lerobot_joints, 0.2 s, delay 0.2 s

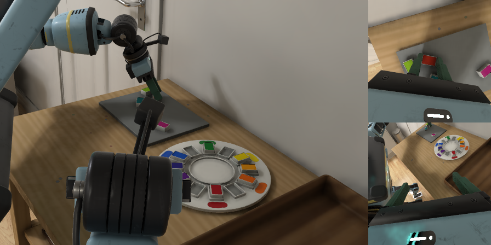R joints 105 56 -16 122 -57 90 -4, 388 -204 1088, 14 79 -60, 98 -19 -2, 110. L joints 137 77 -96 90 -90 67 5, 591 513 854, 45 -7 -89, -16 -99 0, 35. Torso joints 262. Base. Camera 304 -690 1474, 26 83 -50, 96 -26 6
{"right_j1.pos": 105.2, "right_j2.pos": 56.1, "right_j3.pos": -15.7, "right_j4.pos": 121.9, "right_j5.pos": -56.8, "right_j6.pos": 90.3, "right_j7.pos": -3.6, "right_grip.pos": 100, "left_j1.pos": 136.7, "left_j2.pos": 76.6, "left_j3.pos": -96.3, "left_j4.pos": 90.0, "left_j5.pos": -89.8, "left_j6.pos": 67.4, "left_j7.pos": 4.6, "left_grip.pos": 32, "t1.pos": 262.4, "forward.pos": 0.0, "left.pos": 0.0, "turn_left.pos": 0.0}

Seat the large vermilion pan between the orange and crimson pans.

{"right_j1.pos": 105.2, "right_j2.pos": 56.1, "right_j3.pos": -15.7, "right_j4.pos": 121.9, "right_j5.pos": -56.8, "right_j6.pos": 90.3, "right_j7.pos": -3.7, "right_grip.pos": 100, "left_j1.pos": 138.2, "left_j2.pos": 75.5, "left_j3.pos": -94.9, "left_j4.pos": 91.1, "left_j5.pos": -90.7, "left_j6.pos": 70.4, "left_j7.pos": 7.9, "left_grip.pos": 27, "t1.pos": 262.4, "forward.pos": 0.0, "left.pos": 0.1, "turn_left.pos": 0.0}
